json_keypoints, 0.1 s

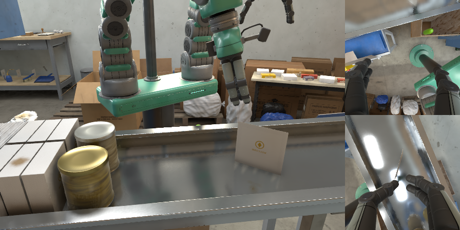R 708 -165 190, 24 16 -96, 68 -73 5, 15, tips 0 -17 145, 12 15 146, -12 15 146. L 519 124 336, 0 0 -100, -67 -74 0, 126, tips 0 75 145, 12 -74 147, -12 -74 147. Camera 1075 -569 374, -78 48 -40, 53 85 -2
{"right": {"points": [678.5, -184.2, 304.9, 695.9, -152.0, 189.3, 719.4, -177.5, 191.0], "thumb": [0.0, -16.6, 145.4], "index": [11.5, 15.2, 146.5], "middle": [-11.5, 15.2, 146.5]}, "left": {"points": [518.9, 123.5, 456.1, 469.8, 69.5, 336.0, 568.0, 177.7, 336.2], "thumb": [0.0, 75.2, 145.4], "index": [11.5, -74.1, 146.5], "middle": [-11.5, -74.1, 146.5]}}

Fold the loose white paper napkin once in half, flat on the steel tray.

{"right": {"points": [689.3, -169.7, 296.8, 712.8, -136.4, 182.6, 733.3, -165.0, 183.9], "thumb": [0.0, -16.9, 145.5], "index": [11.5, 15.6, 146.6], "middle": [-11.5, 15.6, 146.6]}}
